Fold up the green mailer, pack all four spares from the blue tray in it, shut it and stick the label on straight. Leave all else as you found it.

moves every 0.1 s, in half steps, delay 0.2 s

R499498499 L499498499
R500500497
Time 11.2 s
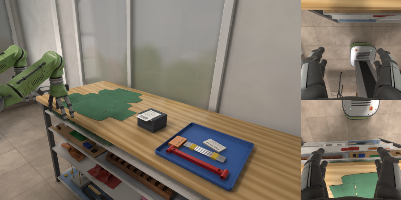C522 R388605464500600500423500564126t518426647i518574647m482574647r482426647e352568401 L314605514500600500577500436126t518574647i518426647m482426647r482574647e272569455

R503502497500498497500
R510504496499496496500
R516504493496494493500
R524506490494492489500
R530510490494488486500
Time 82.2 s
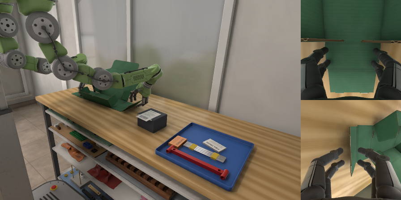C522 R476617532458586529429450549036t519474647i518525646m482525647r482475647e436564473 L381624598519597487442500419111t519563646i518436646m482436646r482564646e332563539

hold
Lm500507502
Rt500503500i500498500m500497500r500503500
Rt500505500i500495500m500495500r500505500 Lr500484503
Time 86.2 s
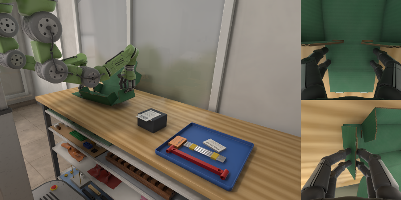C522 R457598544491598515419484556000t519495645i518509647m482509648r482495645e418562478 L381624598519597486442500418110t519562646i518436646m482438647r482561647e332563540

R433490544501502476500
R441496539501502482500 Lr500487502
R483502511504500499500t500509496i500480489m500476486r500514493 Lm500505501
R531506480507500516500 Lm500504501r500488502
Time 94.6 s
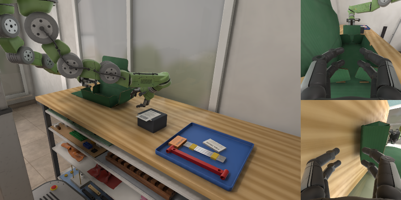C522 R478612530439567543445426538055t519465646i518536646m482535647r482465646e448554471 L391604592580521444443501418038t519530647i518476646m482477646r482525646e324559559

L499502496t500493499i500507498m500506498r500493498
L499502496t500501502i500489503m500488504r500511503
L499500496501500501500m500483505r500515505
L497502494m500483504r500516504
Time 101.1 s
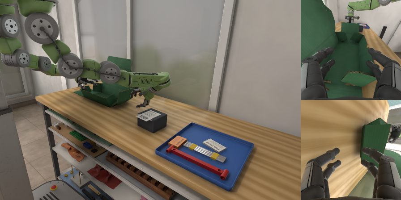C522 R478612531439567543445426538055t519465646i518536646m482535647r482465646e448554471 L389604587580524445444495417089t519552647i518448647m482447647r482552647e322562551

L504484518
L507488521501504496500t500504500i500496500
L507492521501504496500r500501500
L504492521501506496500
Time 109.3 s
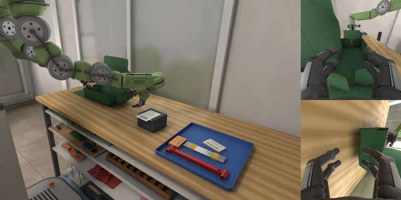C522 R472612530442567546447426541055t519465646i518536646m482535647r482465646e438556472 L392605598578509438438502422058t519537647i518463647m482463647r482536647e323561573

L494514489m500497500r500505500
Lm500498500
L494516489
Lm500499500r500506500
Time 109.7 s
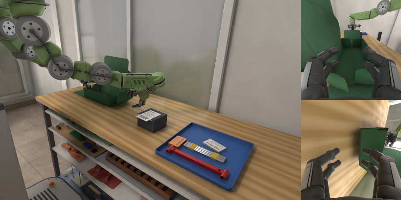C522 R472612530442567546447426541055t519465646i518536646m482535647r482465646e438556472 L392605598578509439438502421058t519537647i518463647m482461647r482536647e323561573

L494516486
Lm500499500
hold
Lm500499500
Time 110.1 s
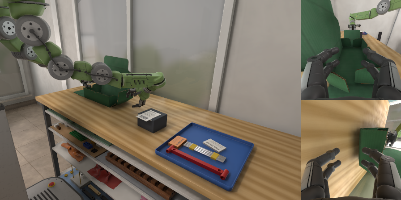C522 R472612530442567546447426541055t519465646i518536646m482535647r482465646e438556472 L391605598578509439438503421058t519537647i518463647m482462647r482536647e323561573

Lt500497500i500503500m500502500r500501500
L493516484t500495500i500505500m500505500r500496500
L492516483t500495500i500505500m500505500r500496500
L492514483t500498500m500502500
L493512484t500494499i500509498m500507499r500495499
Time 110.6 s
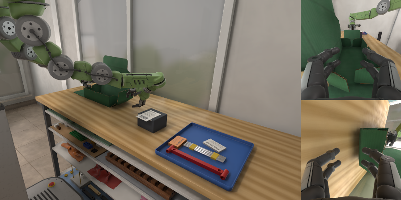C522 R472612530442567546447426541055t519465646i518536646m482535647r482465646e438556472 L391605598578509439438502421054t519535647i518465647m482465647r482532646e323561572

L493512484t500499500i500501500m500499500r500504501
Lr500507501
L493510487r500510502
Li500499500m500496501r500511501
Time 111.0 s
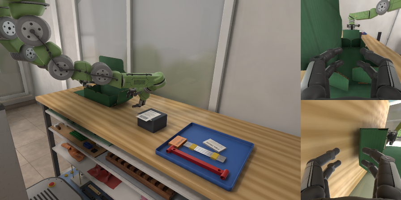C522 R472612530442567546447426541055t519465646i518536646m482535647r482465646e438556472 L391605596578509438438501421042t519530646i518472646m482473646r482524645e322562570

Lm500496501r500512501
Lr500513501
Lm500497500r500513501
R494500503501500501500 Lt500502500i500498500m500495500r500516501
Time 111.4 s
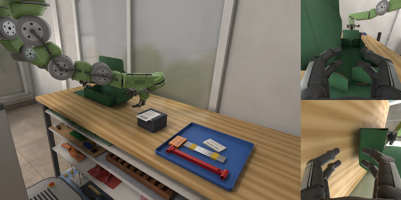C522 R472612530442567546447426541055t519465646i518536646m482535647r482465646e438556472 L390605596578509438438501421046t519531647i518469647m482470647r482526646e322563570

R476504521506502506500 L496510493t500503500i500497500m500493500r500518501
R456510541511504511500 Lr500518501
R446510551516506516500 L496512493m500494500r500516500
R443506551518508516500
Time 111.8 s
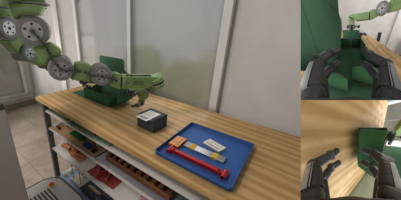C522 R469613533440564548450423540055t519465646i518536646m482535647r482465646e437556472 L391605596578509438438501421050t519533647i518467647m482467647r482533647e322562570

R442496549521514513500 Lr500511500
R441486545523518511500 Lr500509500
R439476541521522507500 Lr500508500
R442470538517526500500i500500501 Lr500507500
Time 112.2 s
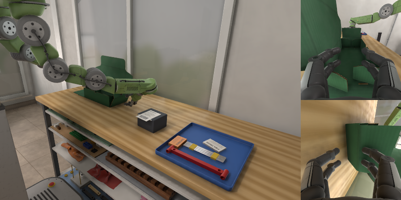C522 R458613544439550561460414532055t519465646i518536646m482536647r482465646e430563473 L391605597578509439438501421052t519534647i518467647m482465647r482538647e322562571

R455474528510522493500 Lm500497500r500506500
R467482518503516489500
R476488516500512486500 Lm500498500r500505500
R477492514497512483500
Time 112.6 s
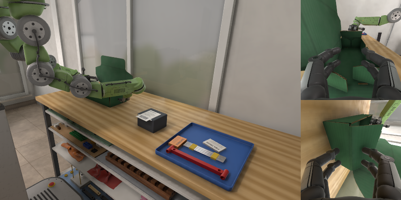C522 R447607551452546575463412530055t519465646i518536647m482536647r482465646e411572466 L391605596578509439438501421052t519534647i518467647m482465647r482537647e322562571

R482494510494514480500 Lr500505500
R486496506492514475500 Lr500504501
R490496504492512472500 Lm500499500
R490498504492512472500
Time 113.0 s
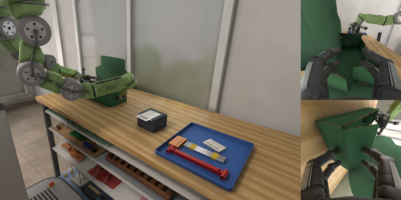C522 R444606553464554576455418536056t519464647i518536647m482536647r482465646e403574463 L391605596578509439438501421052t519534647i518467647m482465647r482536646e322562571

R490506504494512475500i500500499 Lr500505500
R492514503494510477500 Lr500505500
R493518501494508480500t499501500
R494518503496506482500i500499500 Lm500499500r500505500
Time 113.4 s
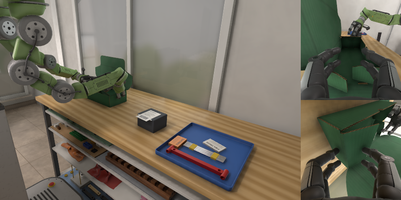C522 R442607554484564575443432546056t519464646i518536646m482536647r482465646e393576459 L390605596578509438438501421052t519534647i518467647m482466647r482534647e322562571

R496512501499504487500
hold
Ri500498500
Rt501500500
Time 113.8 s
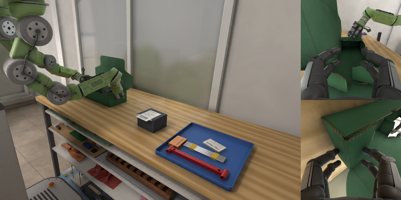C522 R442609554492566574438438549056t518465647i518537646m482536647r482465646e390577457 L390605596578509439438501421052t519534647i518467647m482466646r482534647e322562571

Ri500500501m500497500r500502500 Lt500502500i500497500m500496500r500507500
R504506501503504497500m500495500r500505500 L496512490r500508500
R507510501506508494500 L494512489i500498500m500495500
R508512500507508493500i500499500m500495500r500505500 Lr500508500
R510512501507508493500i500499499m500495500r500505500 Lr500509500
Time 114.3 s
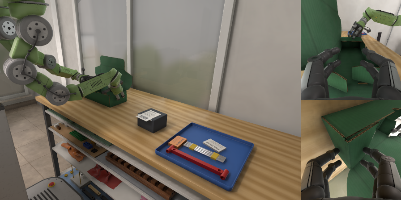C522 R443610554495565576438438549058t519465647i518538647m482532647r482468646e389578456 L390605596578509439438501421055t519536647i518464647m482465646r482534646e322562570

R510514501508508494500i500500499m500495500r500505500 Lm500496501
R508514503508508494500m500495500r500505500 Lr500510501
R507514501508510494500i500499500m500495500r500505500
R506514503508510494500i500499500m500495500r500505500 Lr500510501
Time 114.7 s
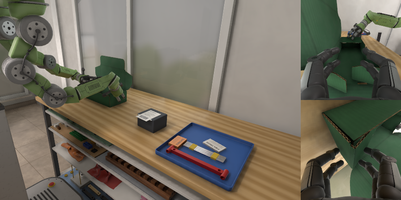C522 R445612555501561579438438549060t519465647i518540646m482527647r482473646e387579454 L390605596578509439438501421056t519536647i518464647m482464647r482534646e322562570

R503518503508508494500m500501500r500504500 Lr500510500
R501520504508508494500m500501500r500504500
R501522504507508496500r500504500
R500520503507508496500m500499500r500504500 Lm500499499
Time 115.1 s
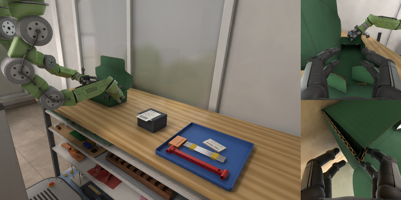C522 R446615555509555583439437548060t519465647i518540646m482528647r482479646e384581451 L390605596578509439438501421056t519536647i518464647m482463647r482536647e322562571

R500518500m500499500r500504500
R500514500i500500501m500499499r500504500
R500512500m500498499r500504500
R500510500m500499499r500504500
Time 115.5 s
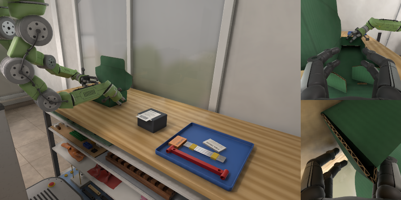C522 R446617556513551585439437548061t519465647i518541646m482533647r482483646e382582450 L390605596578508439438501421056t519536647i518464647m482464646r482536647e322562571

R500508500i500500499m500499500r500504500
Ri500500499m500499500r500505500
Rm500499500r500505500
Ri500499500m500499500r500505500 Lr500508500
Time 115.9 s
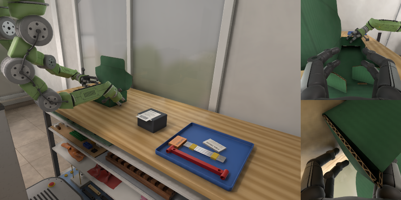C522 R446618556513552585439437548063t519465646i518543646m482536647r482488646e382583450 L390605596578509439438501421056t519536647i518464647m482464646r482536647e322562571

Rm500499500r500505500
Rt500501500r500501500
Rt500509498i500485499m500486497r500511494 Lm500498501
Rt500518496i500472496m500473494r500522487
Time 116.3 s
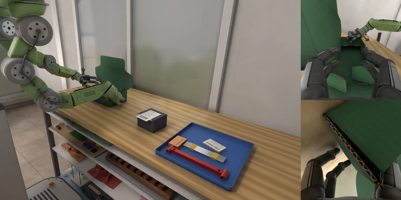C522 R447618556514552584439437548063t519465646i518544646m482537647r482493647e382583450 L390605596578509439438501421056t519536647i518464647m482464646r482536647e322562571

Rt500522493i500464491m500465489r500529481
Rt500515495i500471492 Lm500499500
Ri500488497m500470489r500526483
Rt500512496i500490498 Lm500498500r500507500
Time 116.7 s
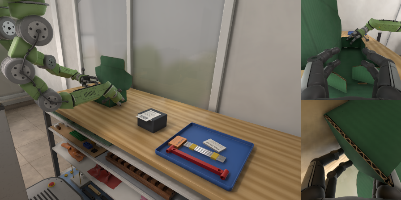C522 R446619556514553584439438549031t518478644i518524644m482530646r482497644e382583450 L390605596578509439438501421056t519536647i518464647m482464647r482537647e322562570

hold
hold
hold
hold
Lr500507500
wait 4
Lm500497499r500506500
hold
hold
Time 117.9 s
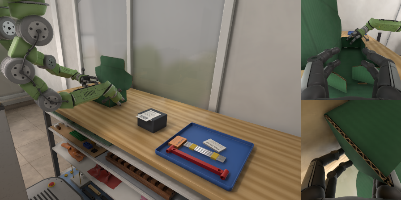C522 R446619556514553583439438550030t518478644i518524645m482530646r482497644e382583450 L390605596578509439438501421056t519536647i518464647m482464647r482536647e322562570

Lm500497500
hold
R499502499t500507498i500496499m500476492r500520489 Lr500507501
R499508499t500504499i499500500m500480494r500516491 Lm500497501
R499512499t500503500i500503501m500483495r500514493
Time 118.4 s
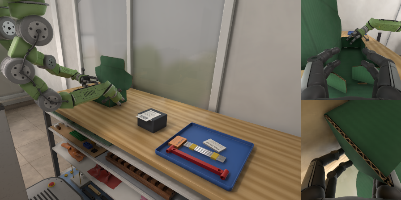C522 R446619556514553583439438550031t518478644i518524645m482530646r482497644e382583450 L390605596578509439438501421056t519536647i518464647m482464646r482536646e322562570

R499518499t500502500i500504501m500485496r500512494
R499524499t500501500i500503501m500486496r500510495
R499528499t501500500m500487496r500508496 Lm500499500
R499534499t500499500i500496499m500488497r500509495 Lr500508500
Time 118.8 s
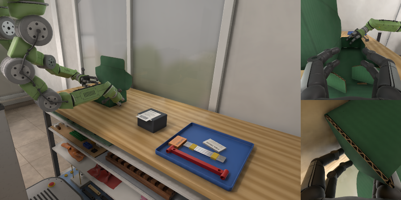C522 R447619556514552584439438549036t518478644i518530646m482532646r482498644e382583450 L390605596578508438438501421056t519536647i518464647m482462647r482535647e322562571

R499540499i500496499r500508496 Lm500501500
R499544499t500499500m500488498r500507497 Lm500501500
R497550500
R497552500i500497500m500488498 Lm500502500r500509500
